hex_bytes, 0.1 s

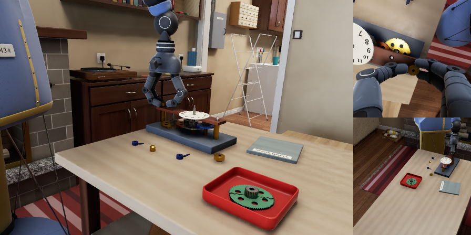R -34 194 879, 1 100 0, -87 0 49, 15, tips 0 -20 158, 15 15 160, -15 21 161. Camera 278, 1 26 97, 100 -4 0

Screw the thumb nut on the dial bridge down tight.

8027FE807802800A5CFE7800800800800800800800800800
